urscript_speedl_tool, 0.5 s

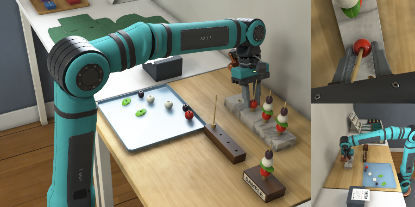R 303 774 1131, 13 96 -26, -89 0 -45, 27. Camera 834, 0 57 82, 100 0 0

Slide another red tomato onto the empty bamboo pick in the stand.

speedl(in_tool([-0.001, 0.000, 0.000, 0.00, 0.00, 0.00]), a=5)
rq_move(160)
